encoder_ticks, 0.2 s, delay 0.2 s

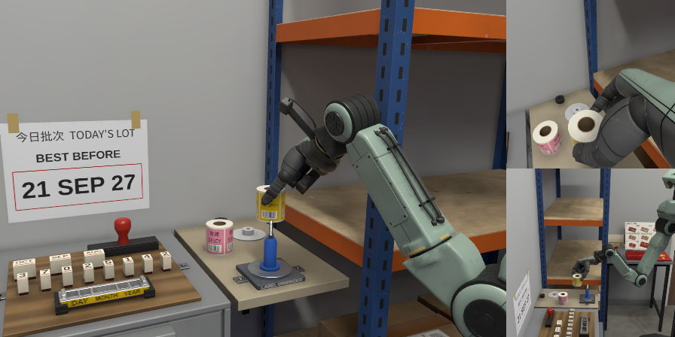R joints -41 22 120 -21 -94 68, 583 370 1026, 26 55 -79, 91 -42 0, 33, tips 20 19 149, 19 89 150, 8 53 78, -14 50 70. Torso joints 600. Base. Camera -319 548 1270, 97 -14 -21, -14 -99 2
1582,2298,3408,1812,984,2826,33,20,19,149,19,89,150,8,53,78,-14,50,70,600,0,0,2048

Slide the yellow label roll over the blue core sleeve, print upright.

1565,2307,3514,1876,889,2748,18,21,38,146,22,71,146,8,53,77,-14,50,68,600,0,0,2048
